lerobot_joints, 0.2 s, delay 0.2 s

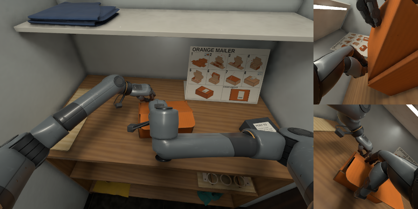R joints 50 42 -72 129 11 -91 87, 490 8 142, 21 2 -98, 98 6 21, 96, tips 17 -13 120, 28 99 125, 6 107 125, -18 107 121. L joints 45 37 -41 83 93 -48 -57, 659 35 80, 26 -30 -92, -14 93 -35, 0, tips 16 -46 122, 24 -52 125, 6 -49 123, -14 -43 57. Torso joints 640. Base. Head 0 46. Camera 128 0 597, 70 0 -72, 0 -100 0
{"right_j1.pos": 50.4, "right_j2.pos": 41.7, "right_j3.pos": -72.3, "right_j4.pos": 129.0, "right_j5.pos": 10.6, "right_j6.pos": -91.5, "right_j7.pos": 87.4, "right_grip.pos": 100, "right_thumb_x.pos": 16.9, "right_thumb_y.pos": -13.0, "right_thumb_z.pos": 120.5, "right_index_x.pos": 28.4, "right_index_y.pos": 99.4, "right_index_z.pos": 125.3, "right_middle_x.pos": 5.6, "right_middle_y.pos": 106.5, "right_middle_z.pos": 124.5, "right_ring_x.pos": -18.0, "right_ring_y.pos": 106.9, "right_ring_z.pos": 121.2, "left_j1.pos": 44.9, "left_j2.pos": 37.2, "left_j3.pos": -40.7, "left_j4.pos": 82.5, "left_j5.pos": 92.7, "left_j6.pos": -48.1, "left_j7.pos": -57.4, "left_grip.pos": 0, "left_thumb_x.pos": 16.0, "left_thumb_y.pos": -45.5, "left_thumb_z.pos": 121.7, "left_index_x.pos": 23.9, "left_index_y.pos": -52.0, "left_index_z.pos": 124.9, "left_middle_x.pos": 5.6, "left_middle_y.pos": -49.4, "left_middle_z.pos": 123.3, "left_ring_x.pos": -13.6, "left_ring_y.pos": -43.0, "left_ring_z.pos": 56.5, "t1.pos": 640.4, "forward.pos": 0.0, "left.pos": 0.0, "turn_left.pos": 0.0, "pan.pos": -0.1, "tilt.pos": 45.8}

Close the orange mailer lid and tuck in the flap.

{"right_j1.pos": 50.7, "right_j2.pos": 41.5, "right_j3.pos": -72.4, "right_j4.pos": 126.9, "right_j5.pos": 10.1, "right_j6.pos": -90.1, "right_j7.pos": 87.1, "right_grip.pos": 88, "right_thumb_x.pos": 16.0, "right_thumb_y.pos": -7.5, "right_thumb_z.pos": 121.7, "right_index_x.pos": 27.4, "right_index_y.pos": 91.4, "right_index_z.pos": 127.1, "right_middle_x.pos": 5.6, "right_middle_y.pos": 106.8, "right_middle_z.pos": 124.8, "right_ring_x.pos": -17.9, "right_ring_y.pos": 107.0, "right_ring_z.pos": 121.2, "left_j1.pos": 44.8, "left_j2.pos": 37.1, "left_j3.pos": -40.8, "left_j4.pos": 82.5, "left_j5.pos": 93.1, "left_j6.pos": -48.5, "left_j7.pos": -57.8, "left_grip.pos": 0, "left_thumb_x.pos": 21.1, "left_thumb_y.pos": -69.7, "left_thumb_z.pos": 109.3, "left_index_x.pos": 22.9, "left_index_y.pos": -35.1, "left_index_z.pos": 117.8, "left_middle_x.pos": 5.6, "left_middle_y.pos": -37.5, "left_middle_z.pos": 116.2, "left_ring_x.pos": -13.5, "left_ring_y.pos": -42.5, "left_ring_z.pos": 56.9, "t1.pos": 640.0, "forward.pos": -0.1, "left.pos": 0.0, "turn_left.pos": 0.0, "pan.pos": -0.1, "tilt.pos": 45.8}
